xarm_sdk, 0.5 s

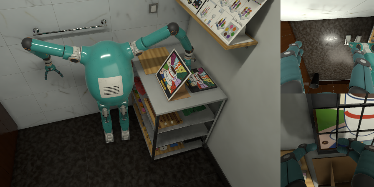R -2 -689 887, -7 0 -100, -99 -10 7, 48, tips 0 -33 130, 12 32 131, -12 32 131. L 223 520 812, 0 0 -100, 0 -100 0, 126, tips 0 75 145, 12 -74 147, -12 -74 147. Base. Camera -1354 -6 2109, 68 -13 -72, -18 -98 1
right.set_servo_cartesian([-1.6, -689.5, 887.0, 176.0, 0.1, -84.0])
right.set_gripper_position(323)
right.move_thumb(0.0, -33.3, 130.0)
right.move_index(11.5, 31.7, 131.1)
right.move_middle(-11.5, 31.6, 130.8)
left.set_servo_cartesian([223.2, 519.6, 811.6, 179.9, -0.1, 0.1])
left.set_gripper_position(850)
left.move_thumb(0.0, 75.1, 145.5)
left.move_index(11.5, -74.1, 146.5)
left.move_middle(-11.5, -74.1, 146.5)
base.move(0.0, 0.0, 0.0)

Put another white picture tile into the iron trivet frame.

right.set_servo_cartesian([55.1, -678.8, 909.3, 177.1, 0.1, -87.0])
right.set_gripper_position(327)
right.move_thumb(0.0, -33.4, 130.0)
right.move_index(11.5, 32.0, 131.1)
right.move_middle(-11.5, 31.8, 130.3)
left.set_servo_cartesian([223.0, 519.7, 811.7, 179.9, -0.1, 0.1])
